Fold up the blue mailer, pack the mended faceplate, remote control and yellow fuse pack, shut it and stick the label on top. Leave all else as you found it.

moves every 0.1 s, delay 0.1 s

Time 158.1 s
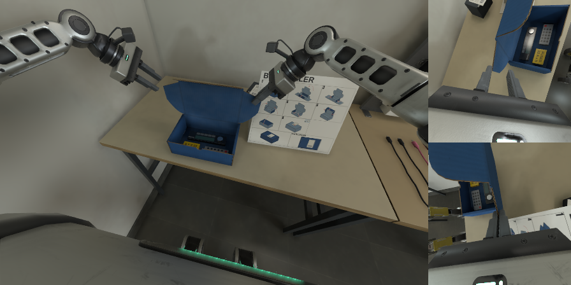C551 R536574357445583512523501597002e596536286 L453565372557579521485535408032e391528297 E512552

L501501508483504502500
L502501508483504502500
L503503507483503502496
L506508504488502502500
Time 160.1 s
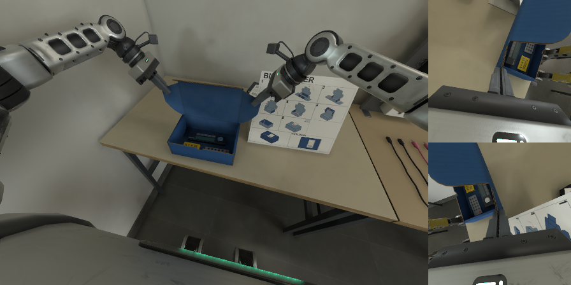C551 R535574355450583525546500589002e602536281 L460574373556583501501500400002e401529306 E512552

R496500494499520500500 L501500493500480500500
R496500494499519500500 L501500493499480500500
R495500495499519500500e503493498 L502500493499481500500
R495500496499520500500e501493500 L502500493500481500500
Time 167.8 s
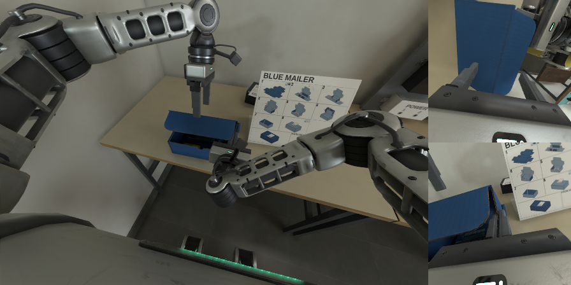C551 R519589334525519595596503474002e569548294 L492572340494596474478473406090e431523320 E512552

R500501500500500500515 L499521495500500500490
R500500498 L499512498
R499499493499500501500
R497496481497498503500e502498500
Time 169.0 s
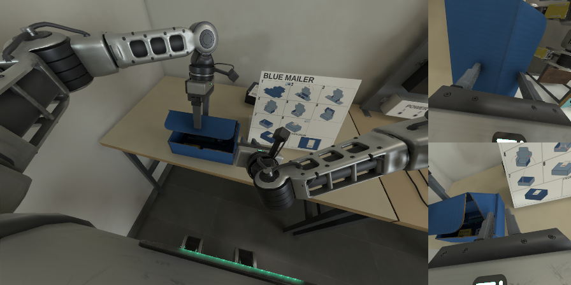C551 R529589327497550587598519493031e599534284 L491579339494596474478473406080e430526320 E512552

R504510514485499510506e515486490
R502510514484499510500
R502511513484499510506
R502510513485499510500
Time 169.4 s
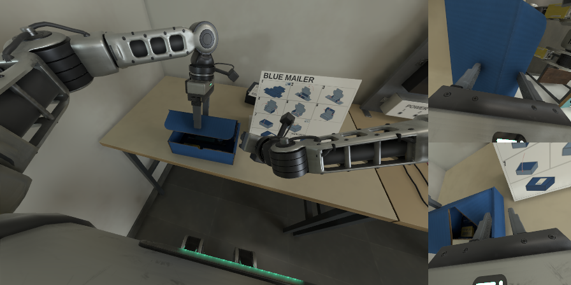C551 R531593333486567573594532489043e605529280 L491578339494596474478474406080e430526320 E512552

R501510513485499510505
R501509513485499510500e501488500
R500509512487499509500e498489502 Le500499501
R498512509491499506500e494496505
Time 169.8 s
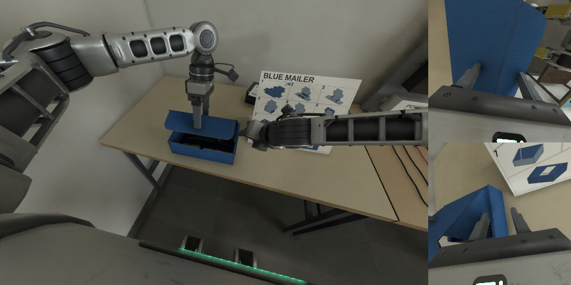C551 R532598339474578557589543482048e605525279 L491579339494596474478473406080e430526320 E512552

R497515505494500504500
R497513502
R499512500499500500503 L500502499501500500500
R500510500 L499507496507500499500
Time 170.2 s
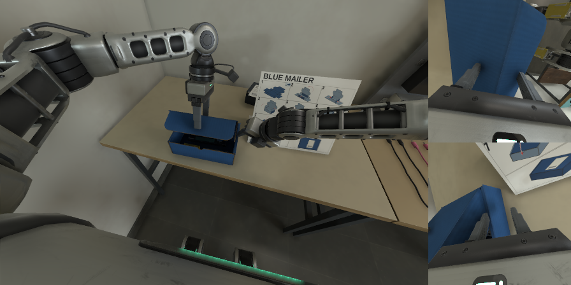C551 R530603341470581551586546479048e604527281 L491579339494596474478474406080e430526320 E512552

R501511500 L498513494513500497500
R500511500500500499500 L498515494516500496500
L498514496516500496496
L499512498515500496500
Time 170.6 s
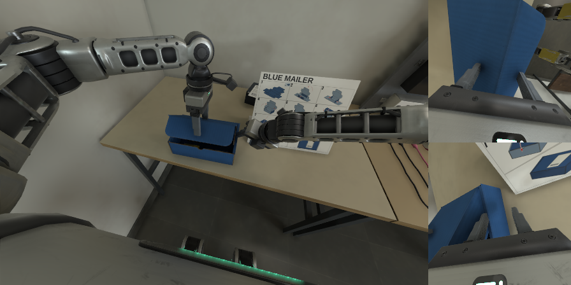C551 R530604341468579552586548480052e604529281 L491584337499600494477494403077e422527318 E512552

L500510500515500497495
L501508502514500497500
L501506503512500497496e493500497
L500506505513500497500e493498497
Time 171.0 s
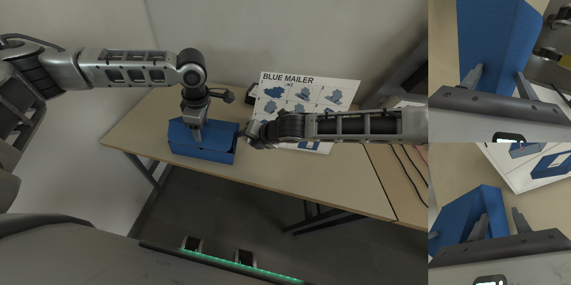C551 R530604341468579552585548480051e604529281 L491587336504599517477517404067e417528316 E512552

L500506506515500497492e493502496
L500505506515500496493e492505496
L500506505514500496492
L500509503513500497493
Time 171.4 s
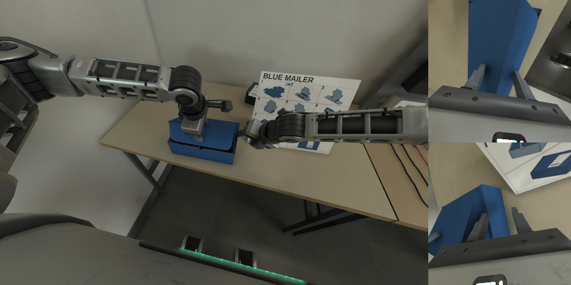C551 R530604341468579552585548480051e604529281 L491590338509592537479538410060e414530315 E512552

L500512499511500498500
L499513498509500498500
L499513497505500499500
L496511497495500501500
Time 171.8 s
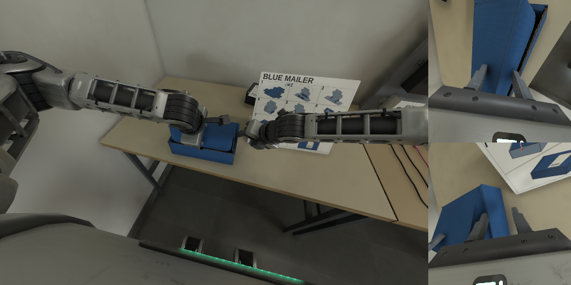C551 R530604341468579552585548480052e604529281 L491594337512585551480553417054e413534314 E512552

L493508496486500503508
L491506497482500505500
L492506497481500505500
L493506498481500505500
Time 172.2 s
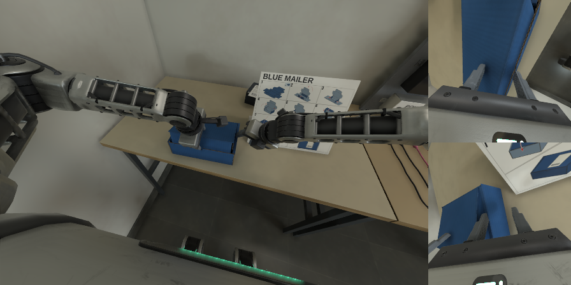C551 R530604341468579552585548480052e604529281 L488596335508594534478535409062e413532314 E512552

L493507499481500504500
L493508500482500504500
L493508500484500504500
L496509500489500503500e506501503
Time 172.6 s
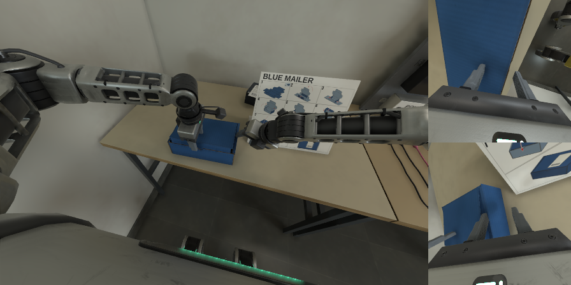C551 R530604341468579552585548480052e604529281 L486599334502600508476509403062e415532315 E512552

L498510501494499502500e506500503
L499508501497499501500
L499507501
hold
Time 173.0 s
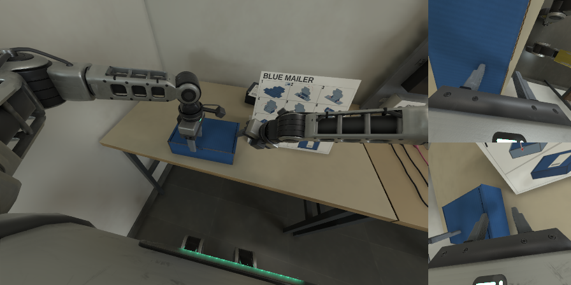C551 R530603341468579552585548480052e604529281 L485601334500600500477500403062e416532316 E512552

hold
R501509499 L500500501
R503499499 L500491501
R504486498 L501480502500501499497
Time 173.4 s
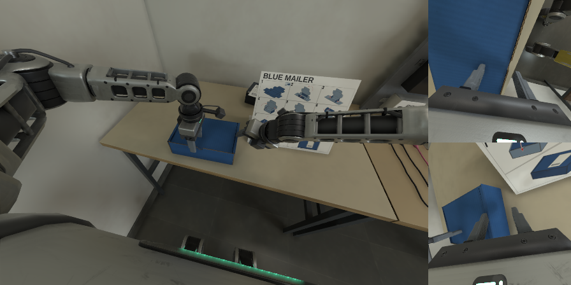C551 R530603341468579552585548480051e605528280 L485601334500600500477500403062e416532316 E512552

R506471497499500497500e504473496 L507474506503503496500
R510464493498500498496e506466492 L512475510506505492495
R520472482494499496500e513469484 L516484514508507490500
R529482469490497493497 L519491517510508488497
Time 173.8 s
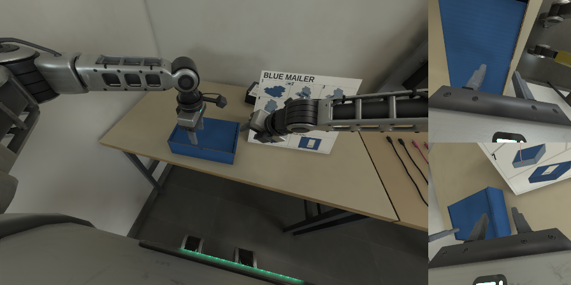C551 R534591338471582549587544478047e608516276 L489591337509599506472508404057e415528315 E512552

R535489462488497492500 L520495517510508487500
R536491460487497491497 L520495516510508487497
R536491459487497491500 L520495516509508488500
R537491459487497491497e517489469 L520495516509508488500
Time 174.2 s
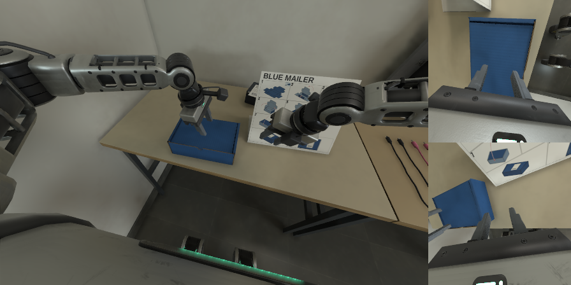C551 R549586322479592533593529476041e617509263 L497589344528594517463527411051e413531314 E512552

R538491459487497491500e516492468 L519494516510508487500
R537491459487497491500e515497468 L519494516510508487495
R537491460487497491500e515505468 L519494516510508487500
R536492462488497492496e514508468 L520494516510508487497
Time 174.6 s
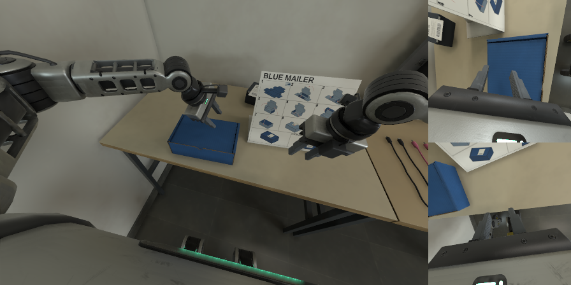C551 R565581304490598515596513476038e624508249 L506586351548584526460547421046e412534313 E512552

R531493467489498493500e510507474 L519493515509508488500
R524494474491498494500 L519493514509508488497
R513497485495499496500 L519494515509508487500
R505499495 L519494515510508487497
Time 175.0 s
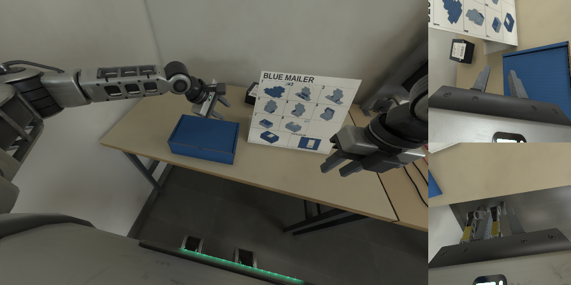C551 R577578291499600501598501479034e627510239 L514583357566569529462564434040e413538313 E512552

L519493514510508487500
L518492514509508487500
L517493513509507488500
L516494513509507489496
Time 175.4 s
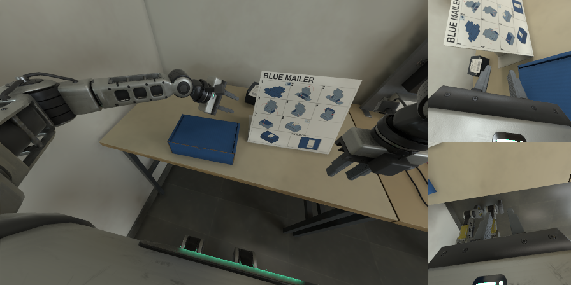C551 R577578291500600500598500478034e627510239 L523580364581551529468579448037e416545313 E512552

L515494512509507490500
L513494510508506491500
L508497505505503494500
hold
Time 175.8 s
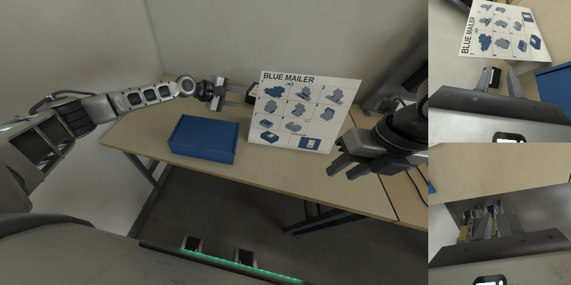C551 R577578291500600500598500478034e627510239 L529577368590535526476589460033e421554312 E512552

hold
L500500500
B501500500
B509500500
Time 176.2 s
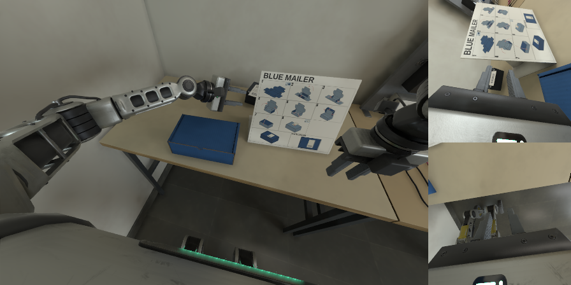C551 R577578291500600500598500478034e627510240 L529577368590534526477589461033e421554312 E512552

L500500500 B524500500
B539500500
B549500500
B553500500
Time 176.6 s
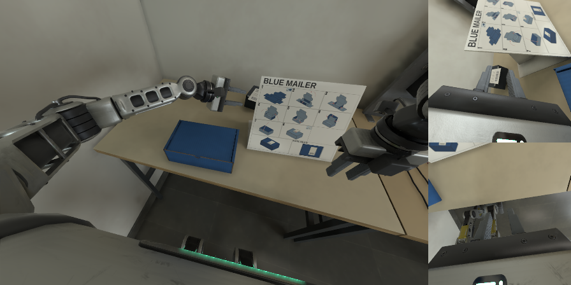C551 R577578291500600500598500478034e627510239 L529577368590534526477589461033e421554311 E512552

B549500500
B539500500
B525500500
hold
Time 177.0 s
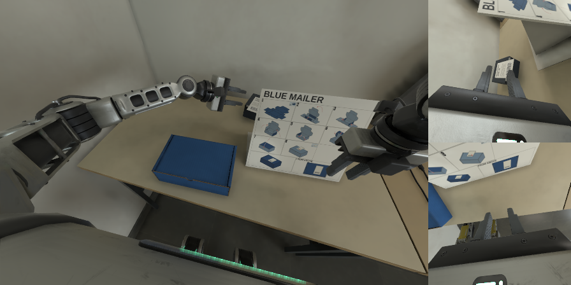C551 R577578290500600500598500478034e626510238 L529577368590535526477589461033e421554309 E512552

hold
hold
hold
hold
